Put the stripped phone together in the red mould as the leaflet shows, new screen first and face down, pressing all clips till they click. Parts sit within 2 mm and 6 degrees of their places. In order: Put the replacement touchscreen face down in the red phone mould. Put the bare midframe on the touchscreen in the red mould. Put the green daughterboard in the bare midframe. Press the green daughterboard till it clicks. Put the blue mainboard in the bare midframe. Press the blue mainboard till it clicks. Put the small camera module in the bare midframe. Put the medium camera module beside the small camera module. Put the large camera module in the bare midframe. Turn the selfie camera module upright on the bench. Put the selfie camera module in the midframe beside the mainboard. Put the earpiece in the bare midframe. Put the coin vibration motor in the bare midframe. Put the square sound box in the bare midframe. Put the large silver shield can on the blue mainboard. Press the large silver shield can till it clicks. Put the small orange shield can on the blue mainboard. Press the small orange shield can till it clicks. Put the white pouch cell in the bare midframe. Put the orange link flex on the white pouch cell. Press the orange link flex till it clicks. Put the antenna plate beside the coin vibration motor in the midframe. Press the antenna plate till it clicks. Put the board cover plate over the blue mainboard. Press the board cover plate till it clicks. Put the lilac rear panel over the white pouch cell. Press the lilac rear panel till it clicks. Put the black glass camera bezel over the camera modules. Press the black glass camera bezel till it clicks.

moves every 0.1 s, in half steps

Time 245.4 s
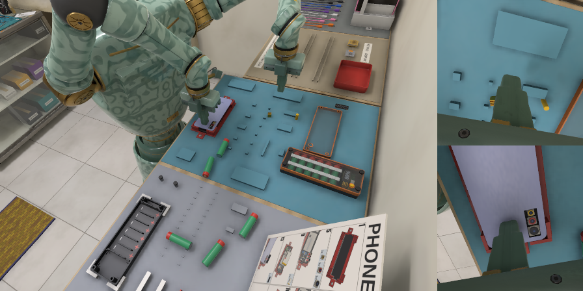C551 R480650390501600500589500455000e441541362 L544640414500600500590500457000e550573484

R498500499
R499496502
R499486502
R500478500
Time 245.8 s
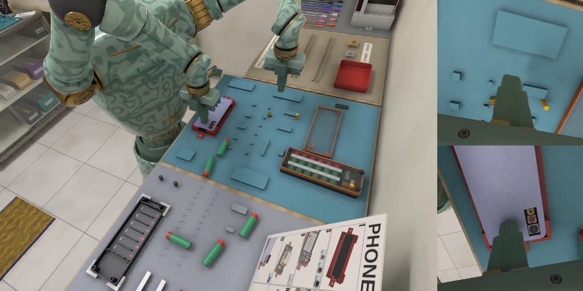C551 R480648390500600500589500455000e440541362 L544640414500600500590500457000e550573484

R498484499
R498494499
hold
hold
R511502522
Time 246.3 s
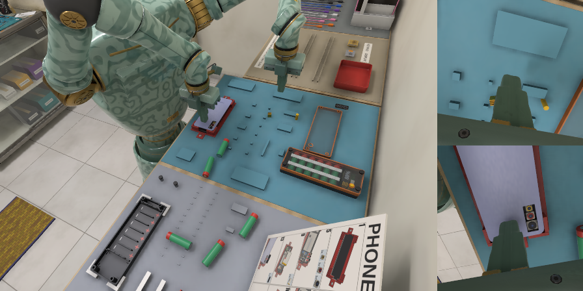C551 R480647390500600500589500455000e439540361 L544640414500600500590500457000e550573484

R522504540
R531504549
R528504546
R519510534
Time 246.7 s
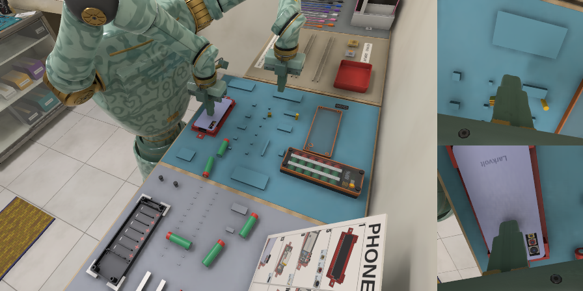C551 R486647398500600500589500455000e445542367 L544640414500600500590500457000e550573484

R509514518
R504516506
R501514503
R498516499
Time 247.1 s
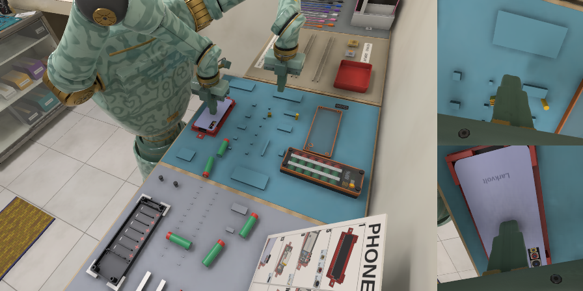C551 R487650401500600500589500455000e447544370 L544640414500600500590500456000e550573484

R498520499
R498520499
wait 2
R498516499
R498514499
R500510500
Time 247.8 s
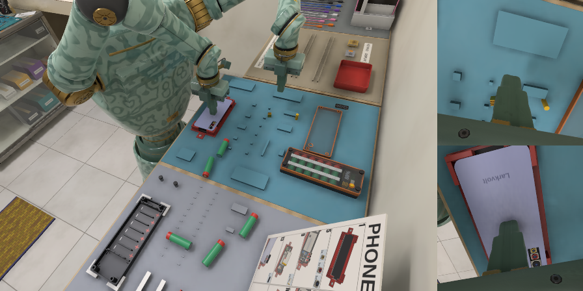C551 R487650401501600500589499455000e448544370 L544640414500600500590500457000e550573484

R500508500
R500504500
R500502500
R498498499
R498492499e495494506
R500482500
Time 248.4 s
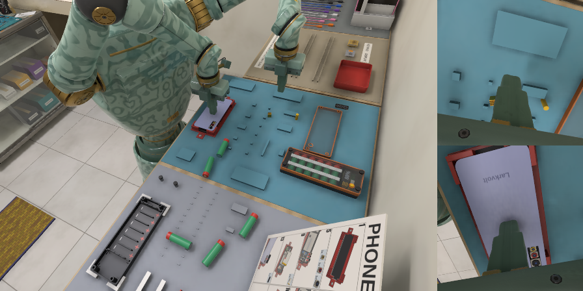C551 R487649401500600500589500455000e447543370 L544640414500600500590500457000e550573484

R499476502
hold
R498494499
hold
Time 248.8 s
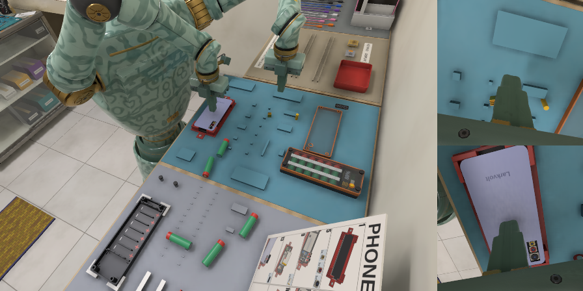C551 R487646401500600500589500455000e445542370 L544640414500600500590500457000e550573484

hold
L521500495500500500540
L546502490500500500540
L573504485500500500540
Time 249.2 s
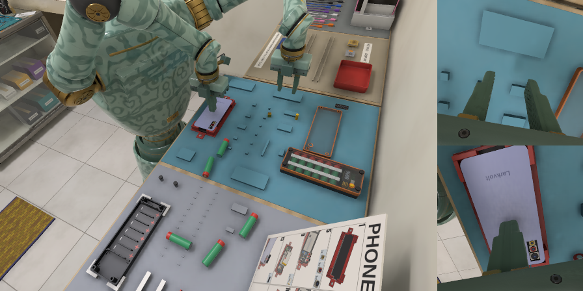C551 R487646401500600500589500455000e445542370 L550640412500600500590500456046e550574483

L589504480500500500515
L599504478
L601506477
L604506477501500498500
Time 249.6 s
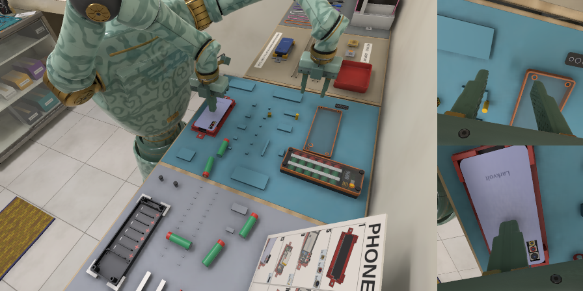C551 R487646401500600500589500455000e445542370 L571641407499600500590501456052e552578477

L604504477
L599504478
L591506479
L568512485
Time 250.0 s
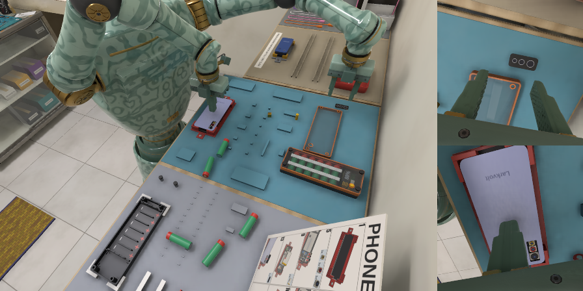C551 R487646401500600500589500455000e445542370 L590642403499600500590501456052e552584464

L543516490
L521510495
L506502496
hold
hold
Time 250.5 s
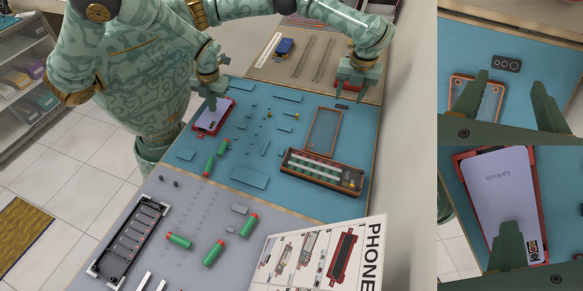C551 R487646401500600500589500455000e445542370 L596644401500600500590500456052e551587458

hold
L499500502
L499504502
L499506502
L498508504500498500500e500496500
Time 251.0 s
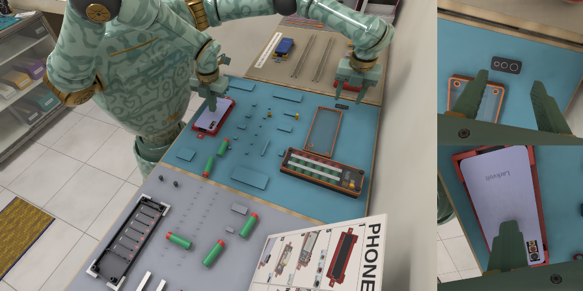C551 R487646401500600500589500455000e445542370 L596645402500600500590500456052e552587459

L498510504
L496508503
L496510503
L498510504
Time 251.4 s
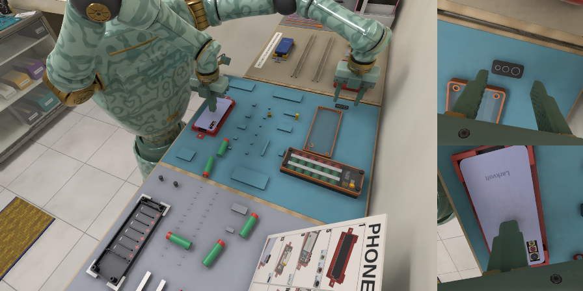C551 R487646401500600500589500455000e445542370 L595647402500600500590500457052e552587459

L498510504
L498508504
L498508504
L498508504
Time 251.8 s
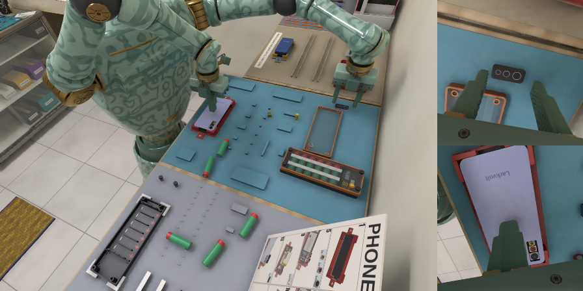C551 R487646401500600500589500455000e445542370 L595650403500600500590500457052e552588460

L498510504500498500500
L499510502
L498510504
L498508504
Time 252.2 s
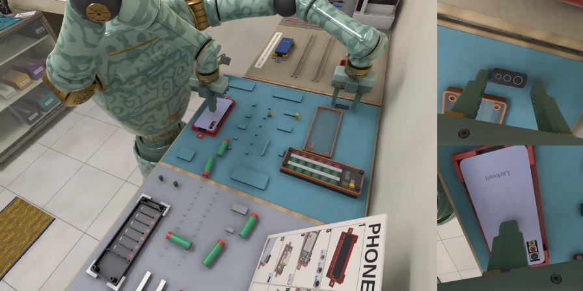C551 R487646401500600500589500455000e445542370 L595652403500600500591500458052e552589461

L498508504
L497510501
L497510501
L500510500
